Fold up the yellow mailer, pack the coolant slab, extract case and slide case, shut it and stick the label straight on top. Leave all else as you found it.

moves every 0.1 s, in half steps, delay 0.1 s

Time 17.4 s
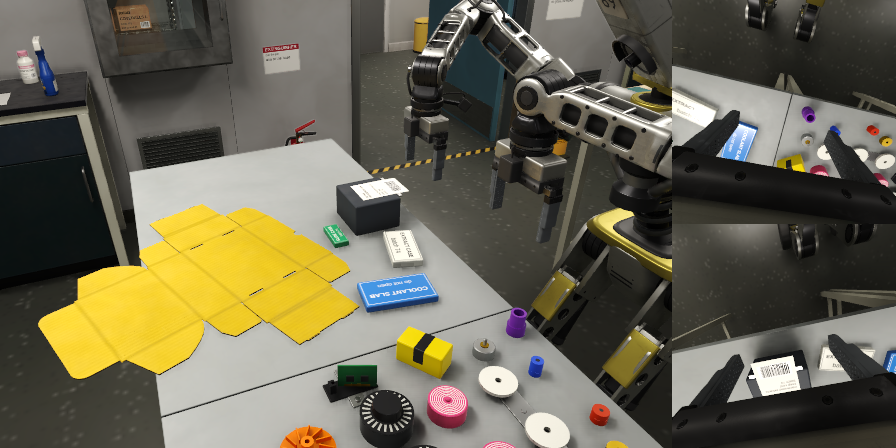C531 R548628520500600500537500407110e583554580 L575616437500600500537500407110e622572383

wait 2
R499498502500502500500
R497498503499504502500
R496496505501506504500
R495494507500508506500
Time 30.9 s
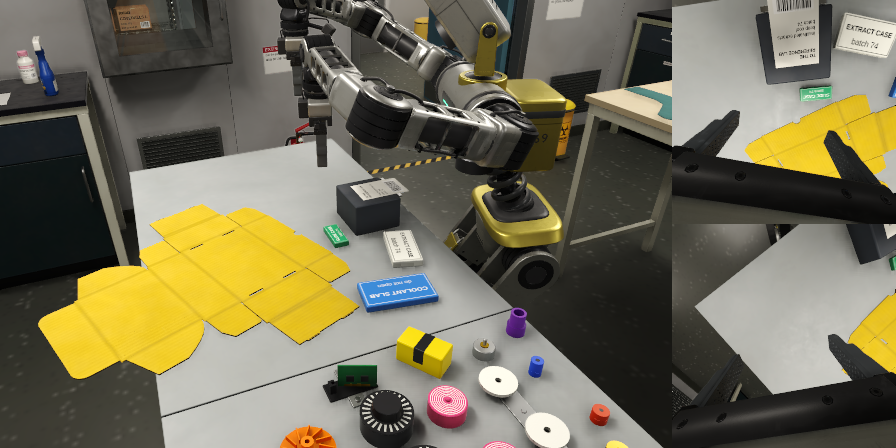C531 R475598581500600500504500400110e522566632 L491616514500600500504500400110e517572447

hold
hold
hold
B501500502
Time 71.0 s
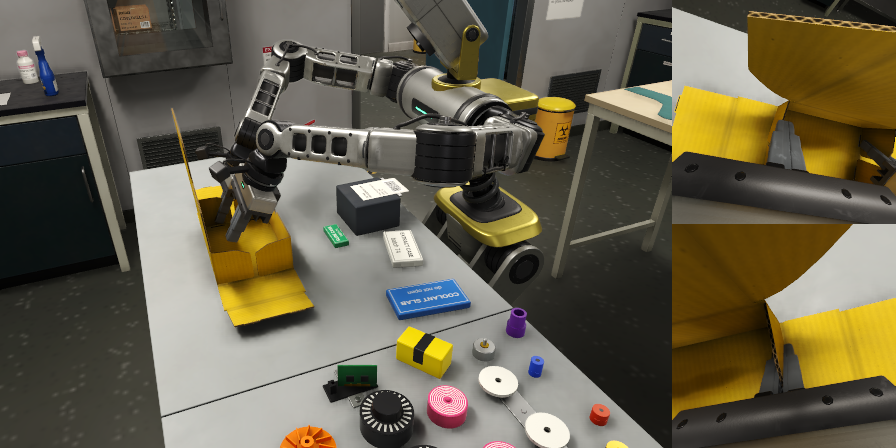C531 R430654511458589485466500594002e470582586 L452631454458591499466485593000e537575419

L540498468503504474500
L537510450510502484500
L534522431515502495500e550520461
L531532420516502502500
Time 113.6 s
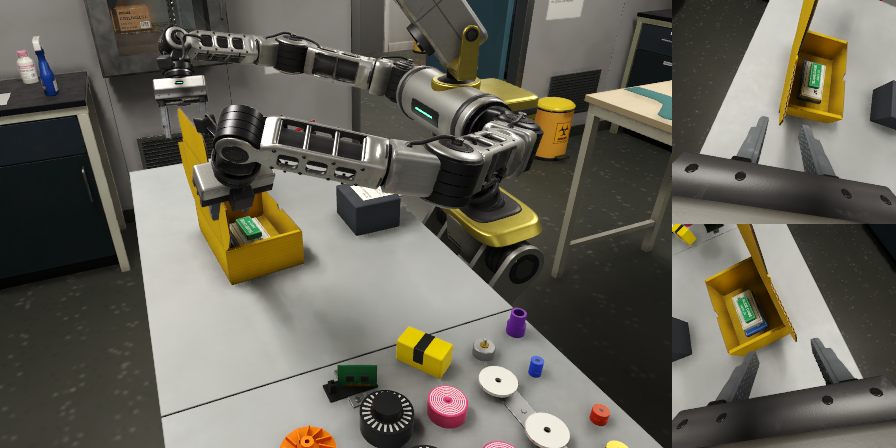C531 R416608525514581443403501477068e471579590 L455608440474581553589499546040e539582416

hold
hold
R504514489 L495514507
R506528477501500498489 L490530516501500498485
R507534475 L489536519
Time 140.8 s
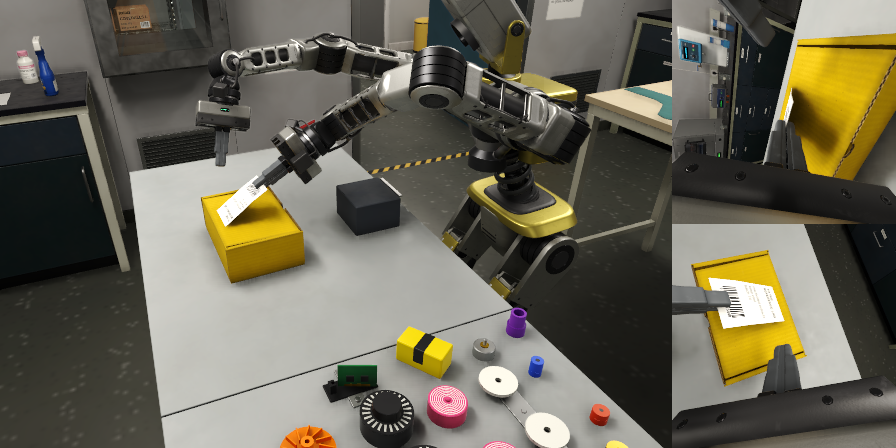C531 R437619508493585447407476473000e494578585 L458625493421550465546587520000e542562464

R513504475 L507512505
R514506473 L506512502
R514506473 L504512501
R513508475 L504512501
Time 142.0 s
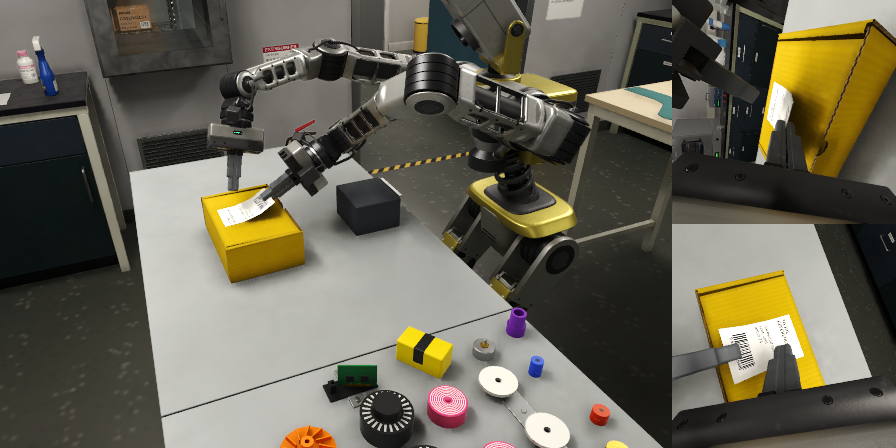C531 R445626493493585447407476473000e495580578 L460633495421550465546587520000e540565466

R511518481 L502510501
R508524490 L500508500
R505532498 L500504500
R503536503
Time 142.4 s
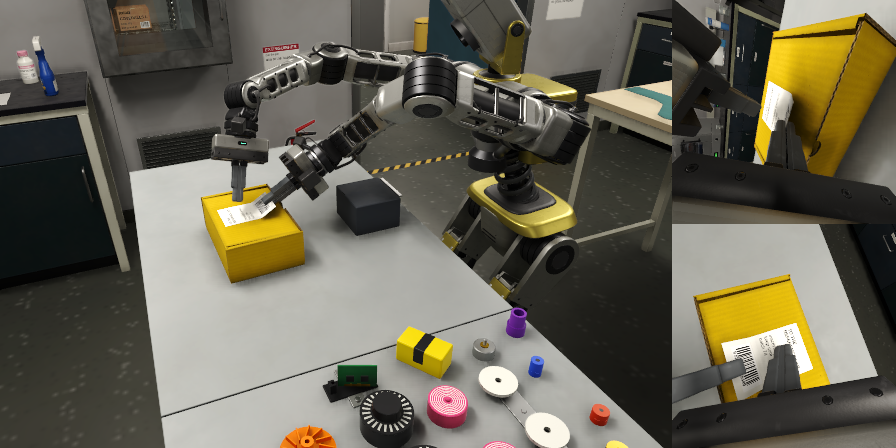C531 R448632489493585447407476473000e494583576 L461635495421550465546587520000e539566466

R503534503
R502520501
hold
hold
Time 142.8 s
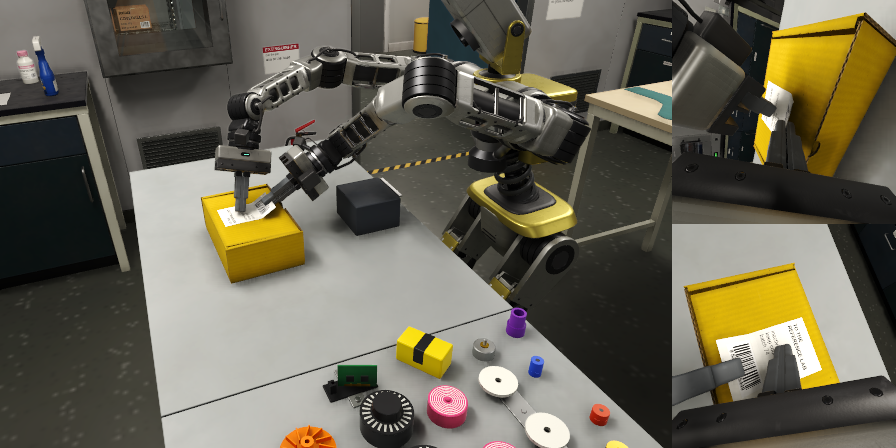C531 R448636489493584447407475474000e494584577 L461635495421550465546587520000e539566466

L500500500500498500520
hold
L501500503500500500500
hold
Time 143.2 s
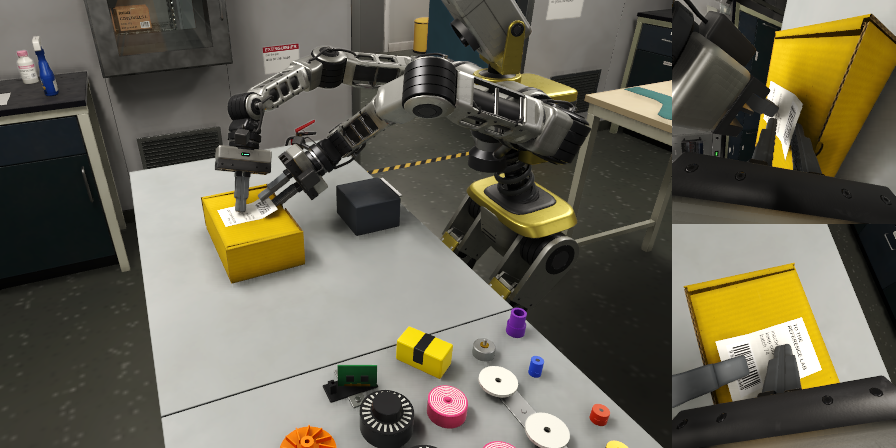C531 R448636489493584447407475473000e494584577 L460635494421549464545587520020e539566466

L511502506
L524498511
L541486521
L553468524
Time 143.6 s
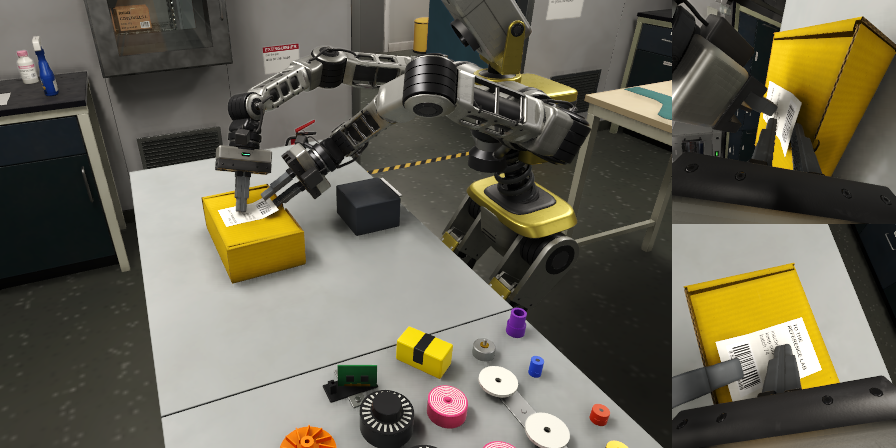C531 R448636489493584447407475473000e494584577 L464634496421550465545587520020e540564466

L546470521
L520486509
L502498501
hold
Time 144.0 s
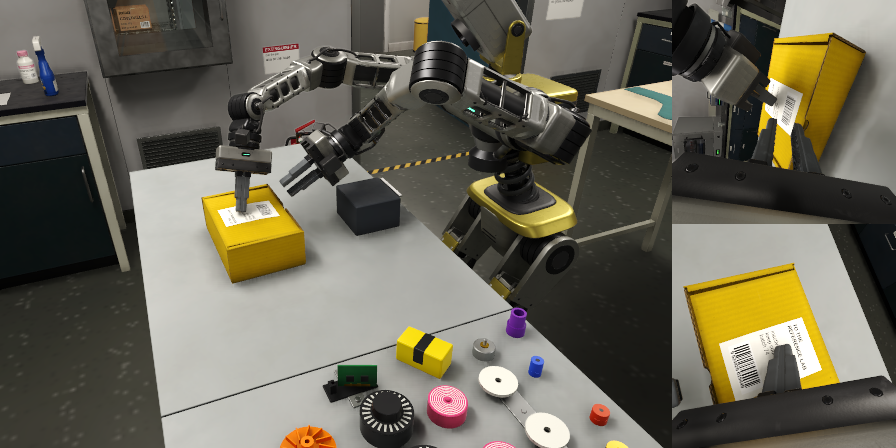C531 R448636489493584447407475473000e494584577 L472629500421550465545587520020e542560466

hold
R498496499 L514486492500500500540
R496486499 L527472484e523470483
R489480496 L532466482e528466481
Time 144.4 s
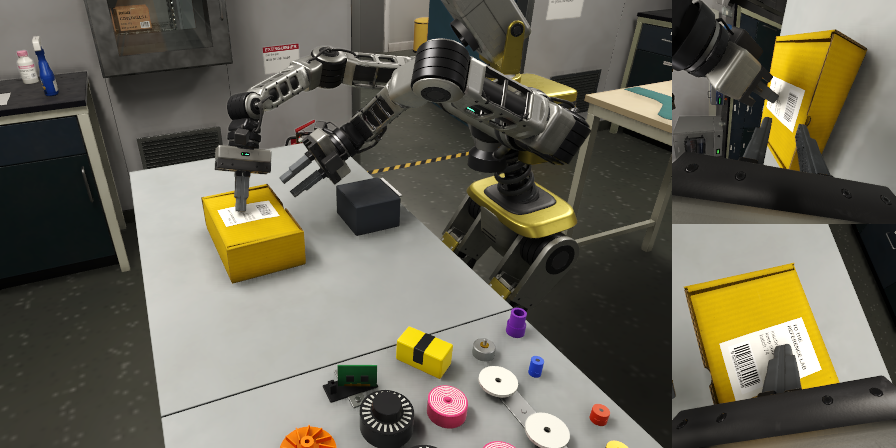C531 R448636489493585447407476473000e494584577 L474627498421550465546587520047e543559465

R484484492 L534466483
R478494490 L532468482
R477500487 L530470483
R484516492 L519480490
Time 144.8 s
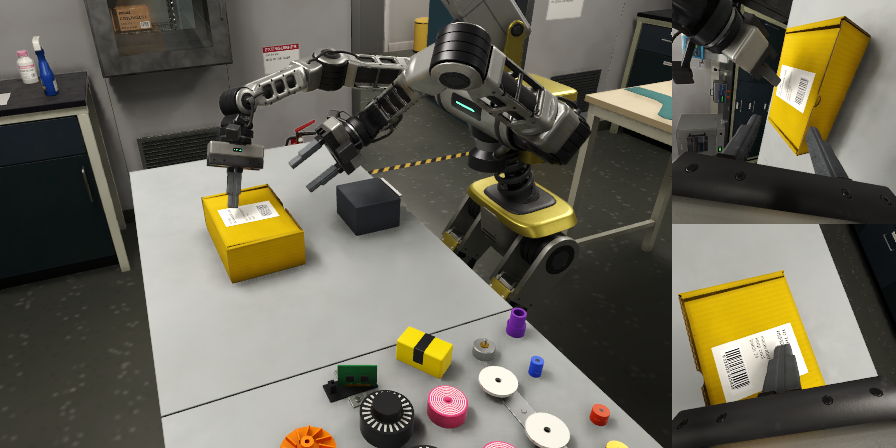C531 R444633487493585447407476473000e495585570 L482618494421550465545587520060e551551459

R494530498
R497522501
R501506503
R511492506
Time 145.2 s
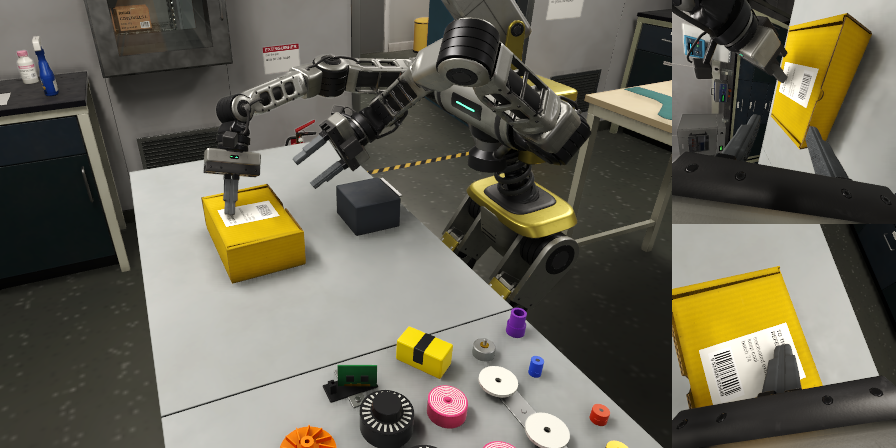C531 R443636487493584447407475473000e495587569 L483618494421550465545587520060e552550458

R521478512
R536478517e495462547
R549488522
R554498526
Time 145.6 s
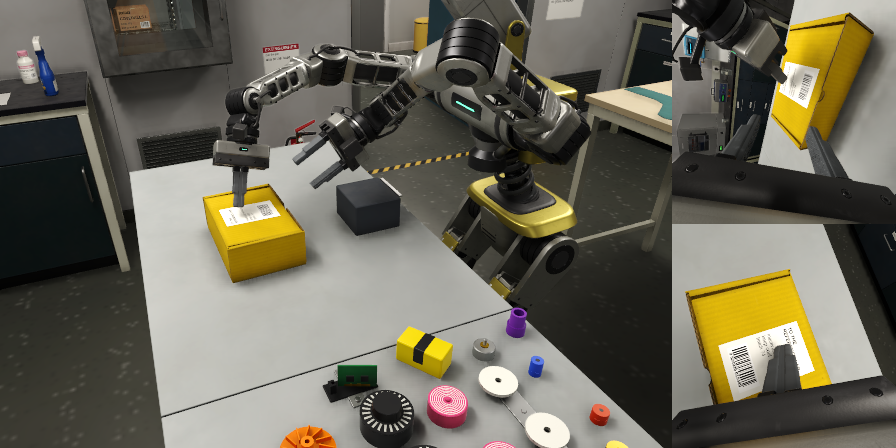C531 R451633490493585447407475473000e494581579 L483618494421550465545587520060e552550458

R552502526
R533508514
R511516504
R500522500
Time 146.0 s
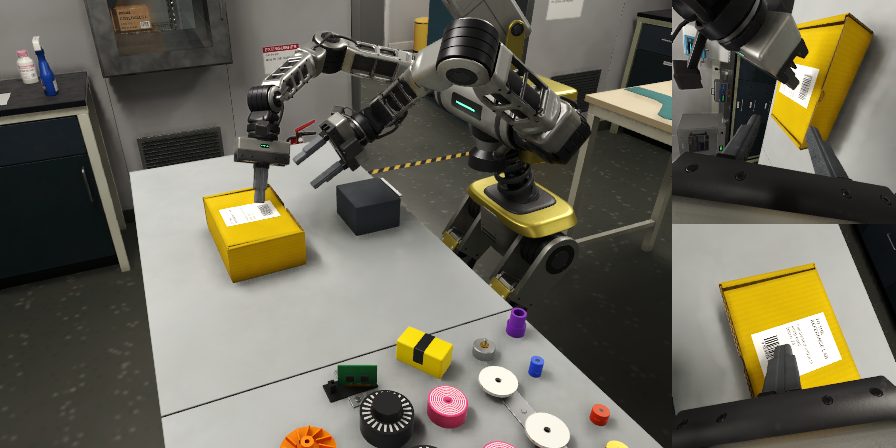C531 R458635494493585447407475473000e494578586 L483618494421550465545587520060e552550458

R500522500
R501512498
R501506498
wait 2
R499470504 L503488491500500500540
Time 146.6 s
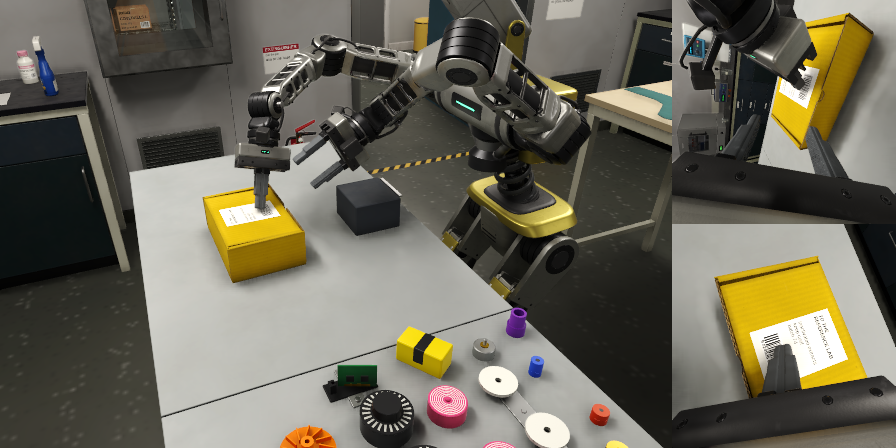C531 R458637494493585447407475473000e494579586 L483618494421550465545587520060e552550458

R497436514500498500540 L507476481500500500540
R491428535500500500540 L510470478500500500538
R487446559502500501540 L511470481
R483456575500500500540 L509470482
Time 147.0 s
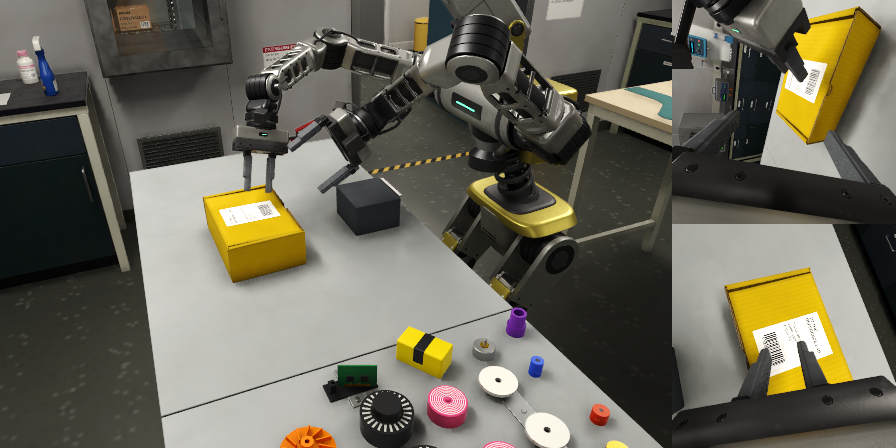C531 R457625499493585448407476473055e495574593 L484613490421550465545587520110e557548454

R481462580500500500540e511486564 L508470479
R480466584500500500530e514486561 L509472480
R480468584 L509472480
R480466584 L509472480e531486484
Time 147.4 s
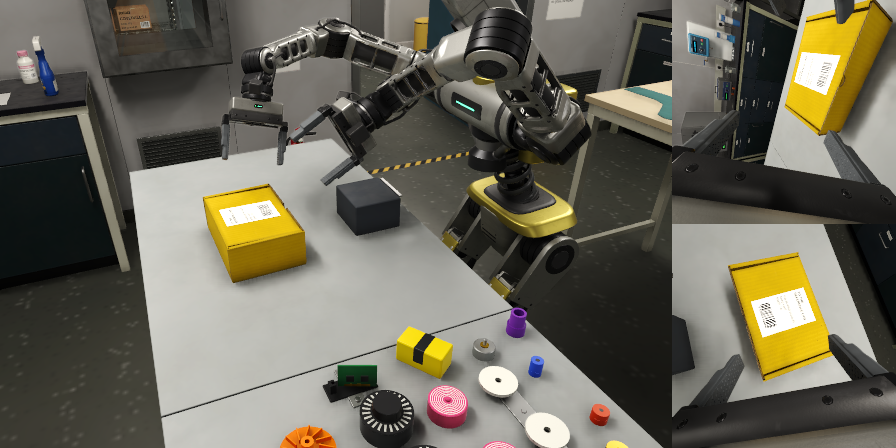C531 R452617517493585447407475473110e498572607 L486606485421550465546587520110e564545449

R482468579 L507472481
R489480547 L505484487
R496496516
L500500500
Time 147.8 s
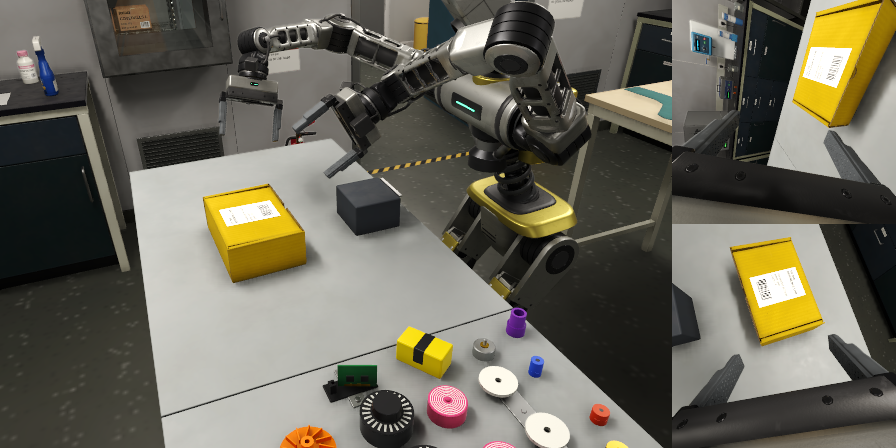C531 R450611531493584447407475473110e501572614 L488601482421550465546587520110e568544447

hold
hold
hold
hold
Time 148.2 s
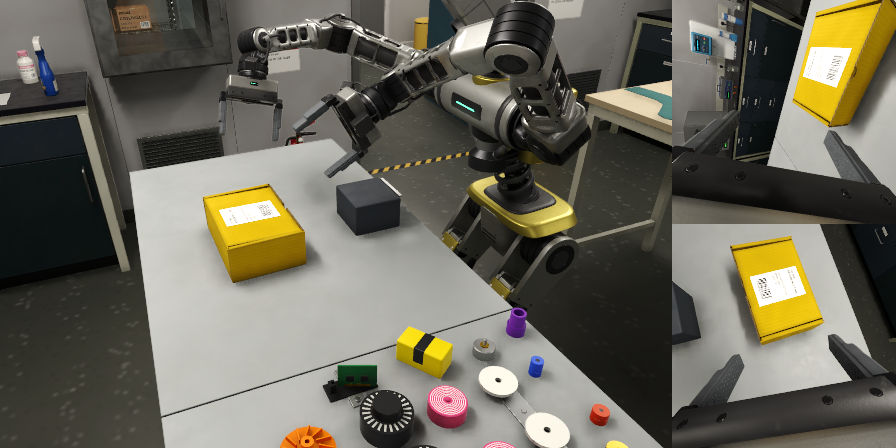C531 R450611531493585447407475473110e501572614 L488601482421550465546587520110e568544447

hold
hold
hold
hold
